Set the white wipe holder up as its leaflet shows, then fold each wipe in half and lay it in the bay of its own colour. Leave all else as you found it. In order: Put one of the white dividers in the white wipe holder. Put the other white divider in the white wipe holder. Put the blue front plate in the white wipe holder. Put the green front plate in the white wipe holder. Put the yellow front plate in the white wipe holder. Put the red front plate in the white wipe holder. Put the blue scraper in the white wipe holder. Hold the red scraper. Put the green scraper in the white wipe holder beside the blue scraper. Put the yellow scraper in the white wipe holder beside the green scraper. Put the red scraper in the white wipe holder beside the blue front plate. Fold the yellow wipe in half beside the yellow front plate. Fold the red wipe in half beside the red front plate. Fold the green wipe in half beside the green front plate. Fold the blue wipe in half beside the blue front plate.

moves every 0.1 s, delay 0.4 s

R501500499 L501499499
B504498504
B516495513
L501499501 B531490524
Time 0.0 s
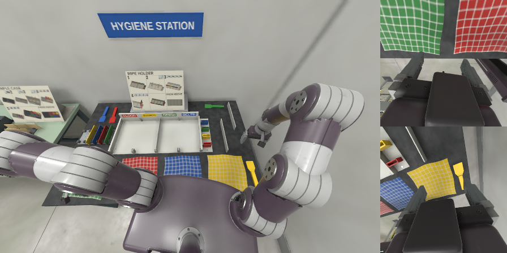C554 R591661336500600500599500484094e574549297 L373687283500600500599500485094e405567278

B544486534
B551484540
B553484541
B549485538
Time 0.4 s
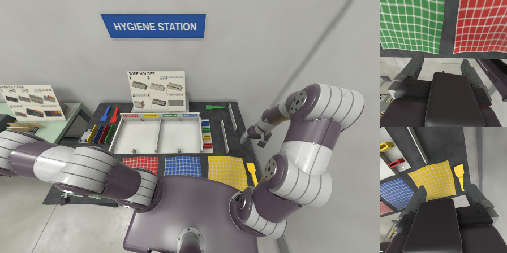C554 R591661337500600501599500484094e575549299 L373687284500600501599500485094e406567280

B539488531
B525493520
R498497495
hold
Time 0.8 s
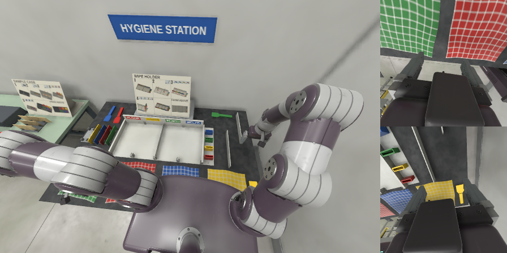C555 R590662336500600500599500484094e573549296 L373687282499600500599501485094e404567277

hold
hold
hold
hold
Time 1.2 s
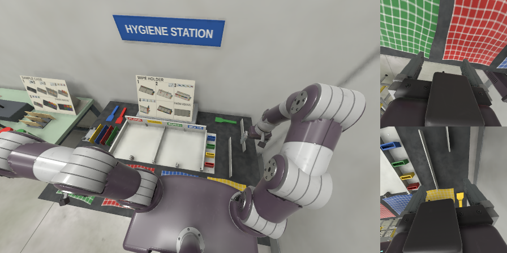C555 R590662335500600500599500484094e573549294 L372687281499600500599501485094e404567275

hold
hold
hold
hold
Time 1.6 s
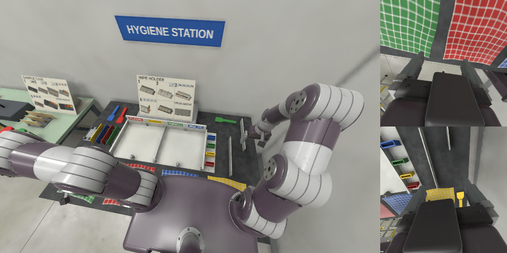C554 R590661336500600500599500484094e574549297 L373687283500600500599500485094e405567278

R500501500 L504497505501500500500
R500502500500500500497 L508495511502500500500
R499504500 L514491520504500499500
R499506500500500500495 L519488528506500499500
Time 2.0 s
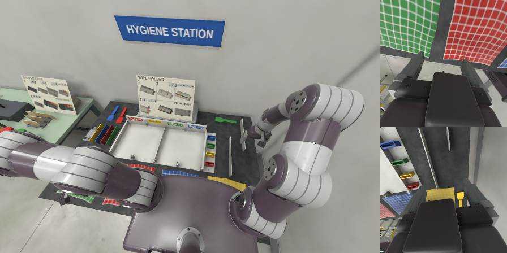C554 R591661336500600500599500484094e574549297 L373687283500600500599500485094e405567278

R498508500 L523486533507500499500
R497509500500500500496 L525485535508500498500
R496511500 L525484537508500498500
R495513500500500500494 L525484537508501498500
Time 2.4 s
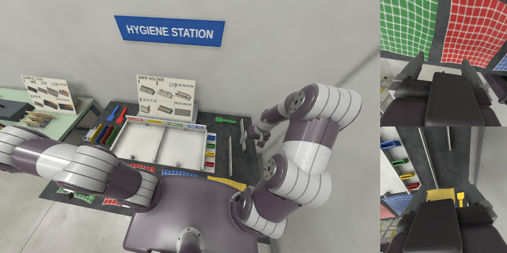C554 R590662336500600500599500484091e574550297 L376685287500600503599500485094e407565280

R494514501 L525484537509501498500
R493515501500500501495 L525484537509500498500
R493515501 L525484537509500498500
R493516500501500500494 L525483536509500498500
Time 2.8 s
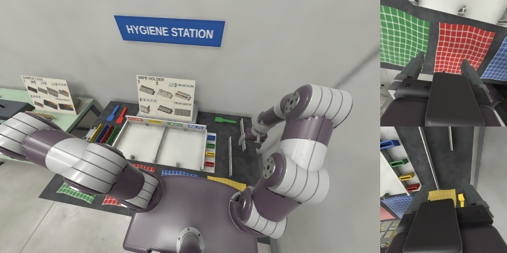C554 R588666336500600500599500484084e573552300 L385679302501599512599501485094e415560285

R494516500501500500500 L525484536509500498500
R493515500500500500495 L527485535509501498500
R493515501 L529486534510501497500
R493515501501500500495 L531488533510500497500
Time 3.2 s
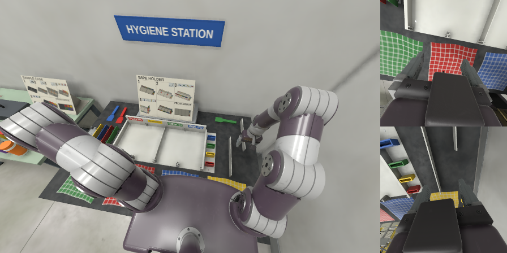C554 R585674337500600500599500484066e573556304 L396672320503597525599501485094e424556288

R493516500 L533490531511500497500
R494516500500500500494 L535491530512501498500e519501499
R494515500 L536491529512501498500e517500503
R493515501500500500496 L536491530512500497500e515500504
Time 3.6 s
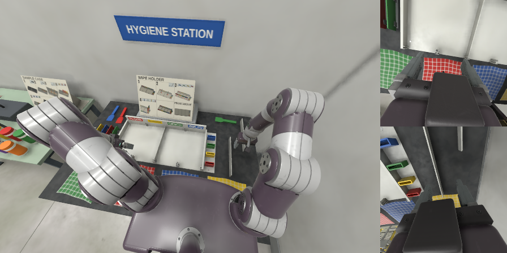C554 R582680338500600500599500484062e572561308 L405667333505594535599501485094e432554290

R493514501 L536491530512500497500
R494513500501500501496 L535490529513500497500e515503504
R495511500 L535490529513501498500e512502508
R495510500 L535491528512501498500e511502511
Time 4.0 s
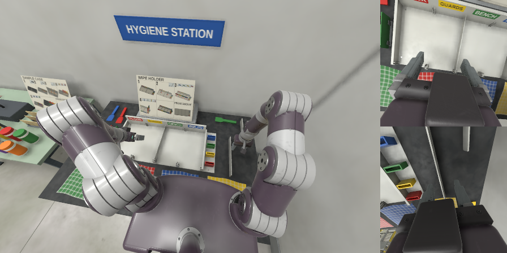C554 R579688339500600500599500484046e571566312 L421663348507586550599501485094e440554291

R496508500500499500500 L534492528511500498500e512504510
R497505500500500500497 L530491525510500498500
R498504499500500500500 L523493518508501498500
R499502499 L515494512506501499500
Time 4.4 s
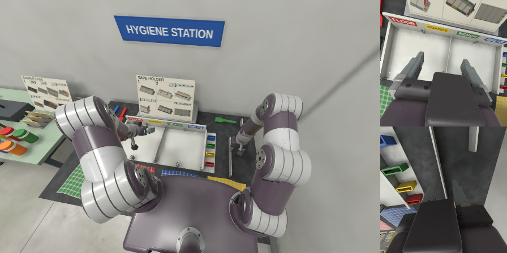C554 R577693339500600500599500484043e571570315 L434661359509578562599500485094e447556293

R499501499 L507497505504500499500
hold
L500499499
hold
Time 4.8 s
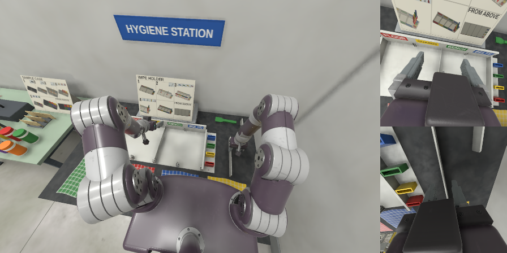C554 R575696339500600500599500485040e570572316 L447657370511569572599500485094e451557296

hold
hold
hold
R500498498 L500498498
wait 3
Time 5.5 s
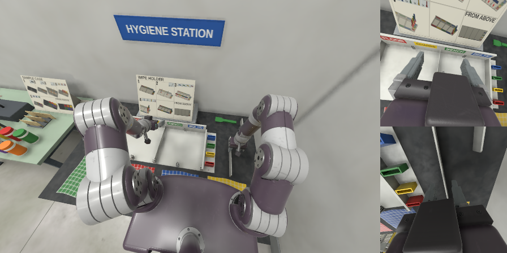C554 R575696339500600500599500485040e570573317 L448657372511567574599500485094e452558296

R501501500 L502504494498502501500
R501504500500500500497 L504509487497503501500
R500507499 L506517477495505502500
R500509498 L507523468493507503500
R500512498 L508527463492509503500
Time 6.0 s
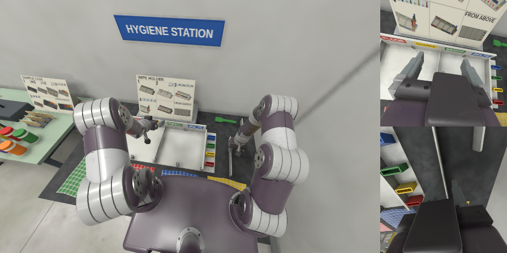C554 R575696339500600500599500485040e570573317 L448657371511567574599500485094e452558296

R500515499501500499493 L509529461491509503500
R500518499 L510530461491509503500e496507506
R499520499500500500497 L509529461491510503500e496508507
R500519500 L509529460490510503500
